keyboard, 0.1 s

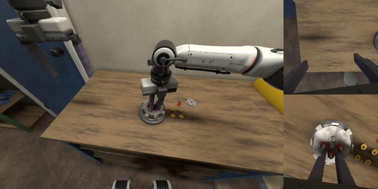R 64 372 271, 0 100 0, 99 0 17, 26. L -270 204 312, 0 100 0, 100 0 0, 128. Base. Head 0 46. Camera 456, 0 72 70, 100 0 0

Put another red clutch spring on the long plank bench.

R> x26
